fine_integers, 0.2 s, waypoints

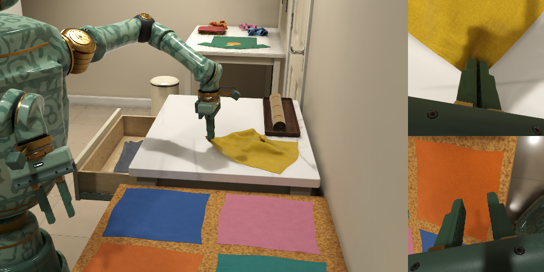R 447 -137 971, 37 1 -93, -65 -71 -27, 28. L 339 553 884, 6 4 -100, 34 -94 -2, 2. Base. Camera 1109 -621 1461, -52 76 -38, 82 57 2
44670,-13698,97144,-27268,11126,-5269,2815,33931,55315,88407,-30655,-5373,-968,191,0,0,0

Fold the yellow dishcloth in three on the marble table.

44693,-13691,97128,-27270,11127,-5273,2815,31283,54619,88460,-30802,-4571,-972,440,20,-15,-1
